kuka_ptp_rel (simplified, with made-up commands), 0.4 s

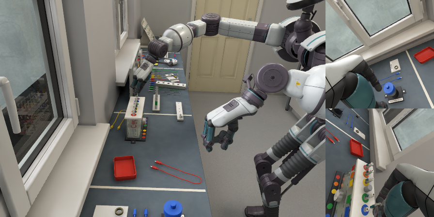R joints 118 24 -104 79 87 -36 -14, 891 55 203, 31 -7 -95, 38 92 5, 0, tips 22 43 153, 24 70 155, 8 55 83. L joints 107 105 -77 120 70 -65 42, 525 626 308, 0 1 -100, -93 -38 0, 15, tips 22 -34 153, 23 -83 155, 9 -54 93. Torso joints 472. Base. Camera 643 1279 777, 8 -88 -48, -99 -11 4

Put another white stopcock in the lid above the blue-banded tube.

R: PTP_REL {A1 -1.36, A2 0.08, A3 0.48, A4 -0.52, A5 0.60, A6 0.63, A7 -2.39}
L: GRIP(14.4)
